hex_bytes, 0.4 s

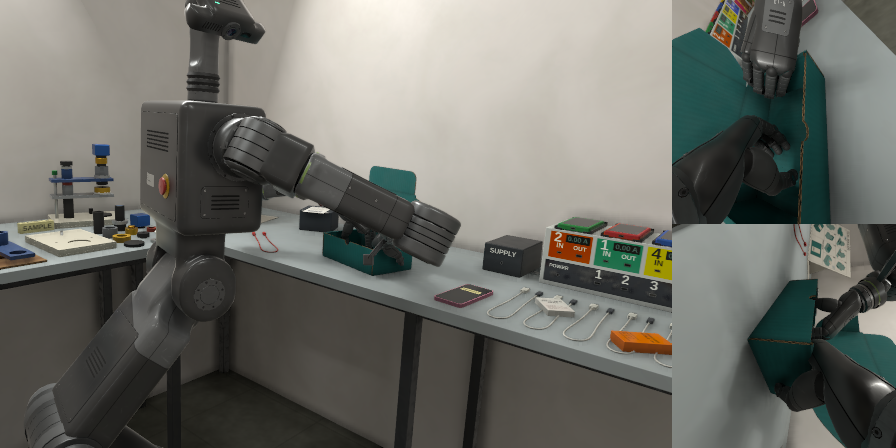R 188 365 1377, 57 68 46, -59 -5 81, 5, tips 15 40 123, 20 60 124, 5 60 125, -12 61 121, -28 62 109. L 78 374 1474, -4 99 17, -94 -9 33, 31, tips 15 -23 125, 21 -69 125, 3 -70 125, -13 -70 122, -27 -72 109. Base. Camera 395, 1 19 98, 100 -5 0

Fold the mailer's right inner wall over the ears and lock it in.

8797F8845896786764FFF7FE7BE81D80D80A7F97F380D8008008008008008008008068037FB800800800889800800800800800800800800800800800800800800800800800800
